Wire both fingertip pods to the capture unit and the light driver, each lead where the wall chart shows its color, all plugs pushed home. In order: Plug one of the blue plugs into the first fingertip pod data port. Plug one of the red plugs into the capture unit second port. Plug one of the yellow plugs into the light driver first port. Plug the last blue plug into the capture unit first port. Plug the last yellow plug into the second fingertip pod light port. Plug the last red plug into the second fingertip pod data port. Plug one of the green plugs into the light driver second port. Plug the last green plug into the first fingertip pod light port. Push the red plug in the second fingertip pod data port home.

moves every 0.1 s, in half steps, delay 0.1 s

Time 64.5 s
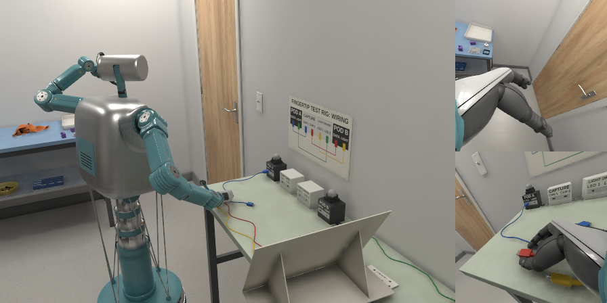C520 R481710659469554578593500537014t516526625i516567625m506544574e437642569 L343591802584552513533467412096t515512623i521394624m504394625e263601737

Rt499505500i500496500
Rt499501500i500499500
Rt499512497i501489497m500500498
Rt500517495i502484495m501500497
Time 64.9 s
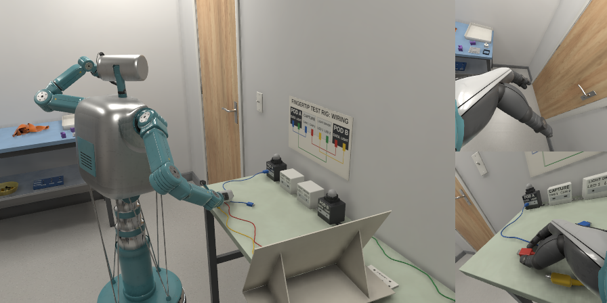C520 R481710659469554578593500537008t517530625i516564625m506544574e437642569 L343591802585552513533467412096t515512623i521394624m504394625e263601737

Rt500516495
Rt499510497i501491497m500500497
Rt499505498i500496499m500500497
Rt499504499m500500497
R500500500t499506498i500495498m500500497
R500490500t500508498i501493498m500500497
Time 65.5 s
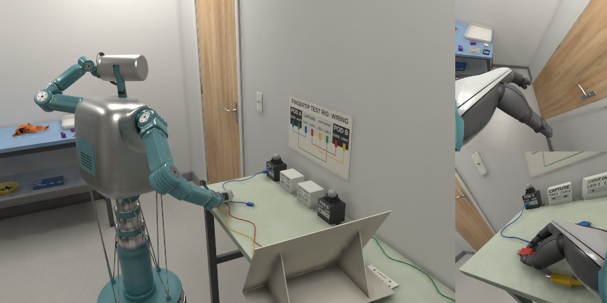C520 R481710659469554578593500537006t516532624i516562625m507544569e437642569 L343591802584552513533467412096t515512623i521394624m504394625e263601737

R500476500t500507498i501495498m500500497
R502456499t500505499i501496499m500500497
R507442496500504500500m500501498
R524438491500512500500t500506499i500494499
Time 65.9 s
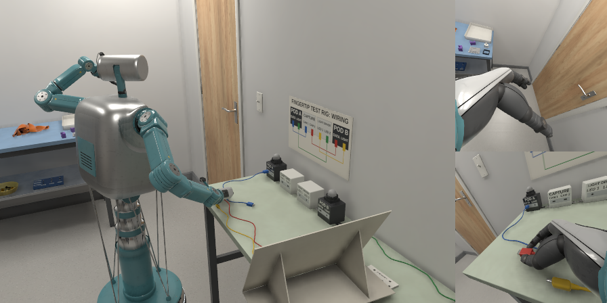C520 R482703659470555578593500536006t516532624i516562625m507544565e437635567 L343591802584552513533467412096t515512623i521394624m504394625e263601737

R540440485500520500500t500507498m500501499
R556446480498528501500t501508498i501492498m500500499
R565452475497534500500i502491497
R569452474499538498500t500506498i501492498m500500499
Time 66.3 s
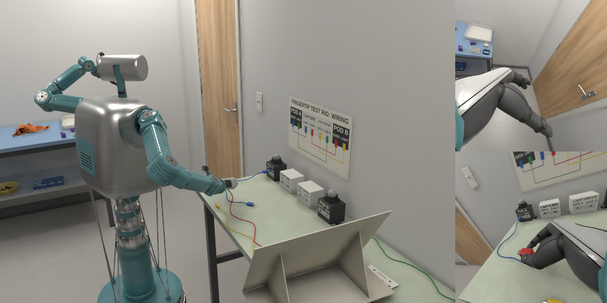C520 R492691655483556581598501520006t516533624i515563625m507545564e436628564 L343591802585552513533467412096t515512623i521394624m504394625e263601737

R571452473500538500500t500507498
R572452474500538500500
R572454477497538500500t501512497i502489497
R566464482499538498500t502521492i504480492m500500501
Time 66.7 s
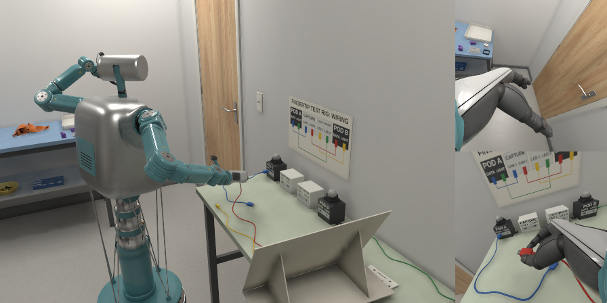C520 R508680650507556582600501492006t516533624i515562625m507545563e436626563 L343591802585552513533467412096t515512623i521394624m504394625e263601737

R559478490499538498500t504530487i506471487
R552498504500538500500i505470486e506572526
R544514516500538500500t503527489i504473488m500500499e511588538
R539526525502538499500t503528488i506472487e521586547
